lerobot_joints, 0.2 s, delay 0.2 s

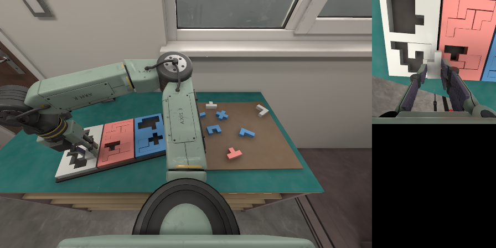R joints 0 109 -83 115 -75 89 96, 462 377 89, 10 2 -100, 34 -94 1, 31. Torso joints 593. Base. Head 0 50. Camera 233 0 518, 64 0 -77, 0 -100 0
{"j1.pos": 0.3, "j2.pos": 109.3, "j3.pos": -83.0, "j4.pos": 115.2, "j5.pos": -75.1, "j6.pos": 89.2, "j7.pos": 96.0, "grip.pos": 26, "t1.pos": 593.0, "forward.pos": 0.0, "left.pos": 0.0, "turn_left.pos": 0.0, "pan.pos": 0.0, "tilt.pos": 50.1}

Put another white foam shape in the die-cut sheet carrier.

{"j1.pos": -8.2, "j2.pos": 109.8, "j3.pos": -86.9, "j4.pos": 109.7, "j5.pos": -76.8, "j6.pos": 87.7, "j7.pos": 102.6, "grip.pos": 25, "t1.pos": 591.3, "forward.pos": 0.1, "left.pos": 0.1, "turn_left.pos": 0.0, "pan.pos": 0.2, "tilt.pos": 50.0}
